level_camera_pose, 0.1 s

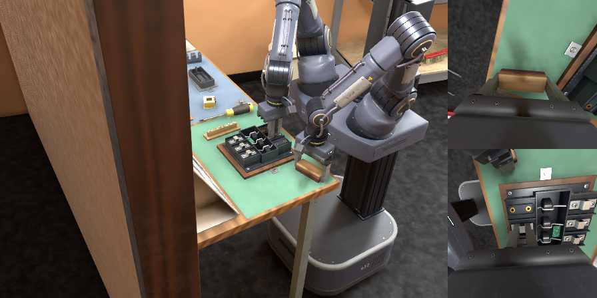R 159 993 1265, 0 100 0, -87 0 -49, 12. L 266 1041 1136, 0 100 0, -72 0 70, 89. Base. Camera 1915, 0 64 77, 100 0 0
R540748566500600500413500451012 L566760534500600500428500570089 B500500500

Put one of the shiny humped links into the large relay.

R540748566500600500413500451026 L566760534500600500428500570104
